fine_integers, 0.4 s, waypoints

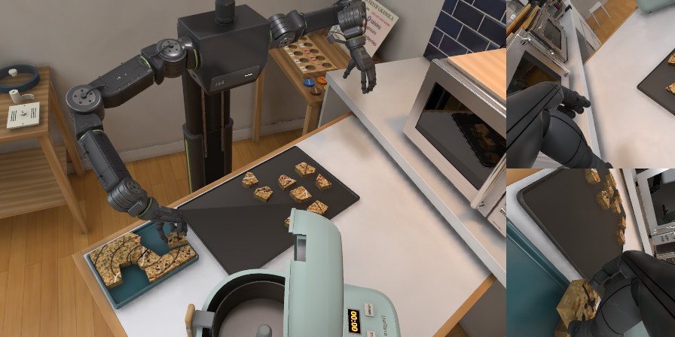R 499 -416 56, 40 -3 -91, 8 100 0, 27, tips 13 12 104, 13 67 105, 5 37 55, -8 35 49, -18 35 44. L 401 298 297, 0 -1 -100, -100 0 0, 81, tips 13 10 103, 18 -89 104, 3 -90 105, -11 -90 102, -24 -88 86. Base. Camera 1141 -608 991, -58 40 -71, 53 85 5
49933,-41578,5561,1121,27212,-214,2746,1274,1168,10426,1310,6659,10519,545,3689,5457,-830,3540,4854,-1825,3480,4409,40068,29835,29688,22196,-22167,98,8060,1267,1033,10331,1773,-8901,10426,333,-8951,10525,-1054,-9010,10210,-2365,-8787,8574,0,0,0

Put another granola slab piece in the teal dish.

49713,-41789,4854,1269,27160,-184,1270,1347,1938,10357,1356,5987,10438,543,3689,5476,-836,3505,4874,-1802,3487,4417,40067,29845,29681,22193,-22164,104,8060,1263,1032,10331,1773,-8901,10426,333,-8951,10525,-1054,-9010,10210,-2366,-8787,8574,5,-10,-4
